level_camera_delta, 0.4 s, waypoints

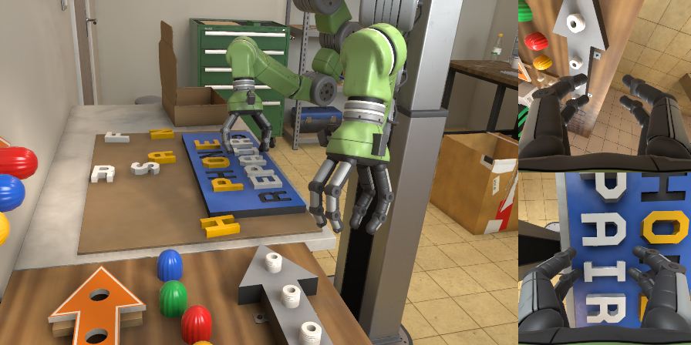R -10 425 1166, 10 93 -34, -96 0 -26, 80, tips 18 -48 147, 18 48 147, -18 45 146, -18 -45 147. L 151 331 605, -9 93 -35, 86 25 45, 50, tips 18 33 147, 18 -33 147, -18 -33 147, -18 33 146. Base. Camera 1292, 2 39 92, 100 -6 0

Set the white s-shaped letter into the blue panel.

R500488500500500500501t500500500i500500500m500503500r500498500 L500500500500500500501t500500500i500499500m500500500r500500501 B500500500
